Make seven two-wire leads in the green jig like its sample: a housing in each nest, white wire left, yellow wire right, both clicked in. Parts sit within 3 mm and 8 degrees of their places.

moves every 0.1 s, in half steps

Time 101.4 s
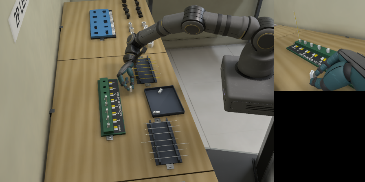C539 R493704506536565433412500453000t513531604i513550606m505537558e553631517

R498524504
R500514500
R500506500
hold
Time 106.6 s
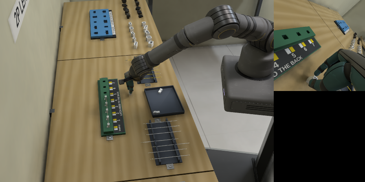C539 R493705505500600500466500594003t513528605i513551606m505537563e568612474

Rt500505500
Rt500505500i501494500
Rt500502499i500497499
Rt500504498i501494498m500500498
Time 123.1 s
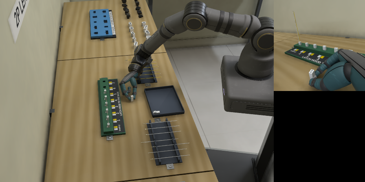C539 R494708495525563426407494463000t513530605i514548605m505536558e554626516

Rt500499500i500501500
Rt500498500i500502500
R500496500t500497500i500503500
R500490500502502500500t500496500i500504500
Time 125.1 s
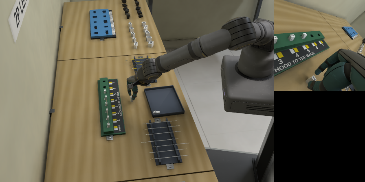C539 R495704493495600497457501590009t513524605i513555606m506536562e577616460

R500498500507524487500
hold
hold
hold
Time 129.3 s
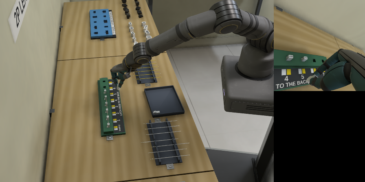C539 R481696502499600501420498560000t513531605i514547606m505537556e570607475

R439508539500406504500
R439504537498408506500
R441502533498416506500
R451498530497436508500
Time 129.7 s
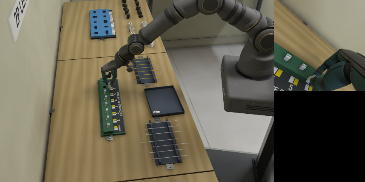C539 R470698508497600500400497504000t513531605i514547606m505537556e562605506

R466500523498458506500
R483502513498478504500
R494502506
hold
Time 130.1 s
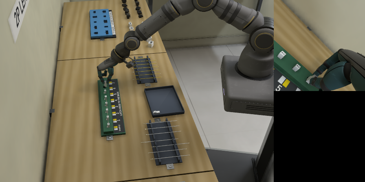C539 R467699511495600498401495491000t513531605i514547606m505537556e561610520

R500500502498500500500
hold
hold
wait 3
R502498500
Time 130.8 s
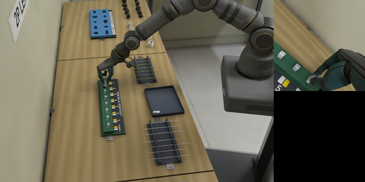C539 R467699511495600498401495491000t513531605i514547606m505537556e561610520

R502498498
hold
hold
hold
R498502502500502502500
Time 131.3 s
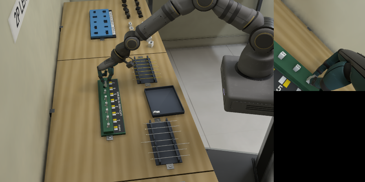C539 R467699511495600498401495491000t513531605i514547606m505537556e561610520

R498502502502504504500
R496504502
R496504502
R496506504500500502500
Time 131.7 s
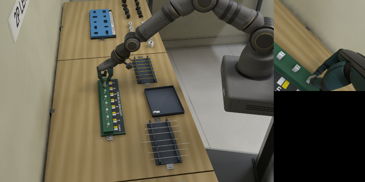C539 R466699511493600498401493492000t513531605i514547606m505537556e560610519

hold
R500504502
R502504500
R502504500
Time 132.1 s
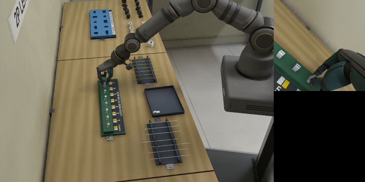C539 R466700511493600498401492492000t513531605i514547606m505537556e560611519

R500506500
hold
hold
hold
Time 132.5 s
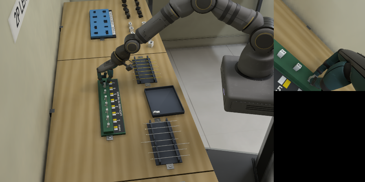C539 R466701511493600498401492492000t513531605i514547606m505537556e560612519

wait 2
R502502502
R502506502t501505498i500495498m500500499
R500508502t500502500i500498500m500500499
R500508502t500499500i500501500m500500501
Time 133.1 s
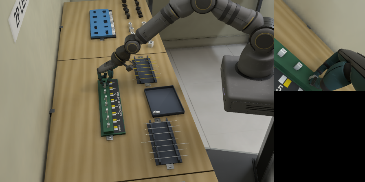C539 R466702511492600498401492492000t513531605i514547606m505537555e560612519

R500506500t500499500i500501500m500500501
Rt500498500i500502500
Rt500498500i500503500
Rt500495500i499506500m500500501
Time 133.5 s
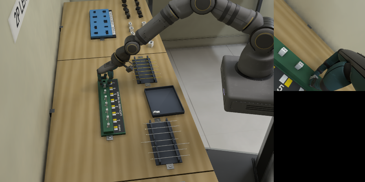C539 R466703511493600498401492492002t513529605i514549606m505538556e559613519

Rm500500502
Rm500501503
Rm500500502
Ri500501499m500500502
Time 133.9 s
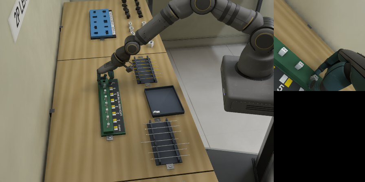C539 R466703511493600498401492492009t513525605i513554606m505538559e559613519

Ri500500499
R502496502m500500502
R504484500498502500500
R510468495496508500500
R533464483488522499500m500499501
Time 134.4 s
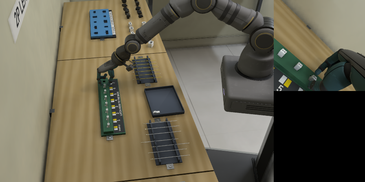C539 R466702511493600498401492493009t513525605i513554605m505538561e560611519

R561470469478538498500
R590484455466556499500
R609494446458568503500m500500501
R619500443455576508500
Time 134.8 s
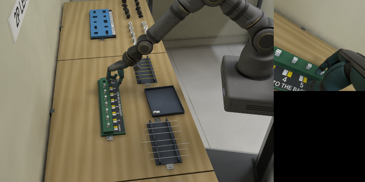C539 R479697503490598483403494522008t513525605i513554605m505537562e566599508

R625504442457580515500
R627506442458580519500
R629508440460580523500
R629510438464580527500e549486420
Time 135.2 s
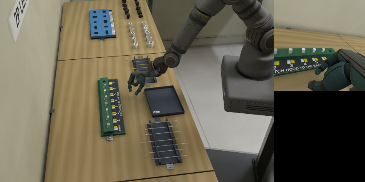C539 R500698492468589468424496565009t513525605i513554605m505537563e576591493

R629510436467580532500e541500417
R627510436473580534500
R619510439479576534500
R596510451486560529500
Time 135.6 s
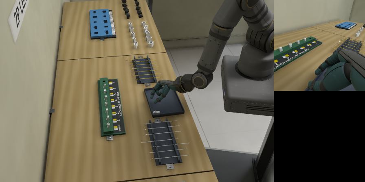C539 R518698482441576473457499591009t513525605i513554605m505537563e582591479

R571508464492542521500
R540506479495524512500
hold
hold
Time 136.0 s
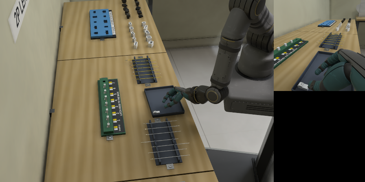C539 R529699476427567486481500598009t513525605i513554605m505537563e583595473

R500500500500500500500
hold
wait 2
R488502501503500486500t500506500i500496500
R476506498506500470500
